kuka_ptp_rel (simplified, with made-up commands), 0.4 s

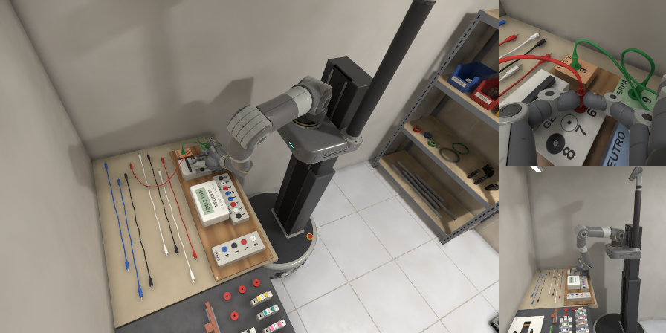R joints -27 73 -18 130 79 -63 138, 457 -198 936, 43 -78 -46, -87 -49 1, 4, tips 0 -16 159, 30 112 168, 0 11 161, -30 125 156. Torso joints 964. Base. Camera 700 675 1952, -34 -55 -76, -91 41 11

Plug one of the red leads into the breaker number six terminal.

PTP_REL {A1 0.06, A2 0.14, A3 -0.01, A4 -0.23, A5 0.00, A6 0.06, A7 -0.10}
GRIP(0.0)
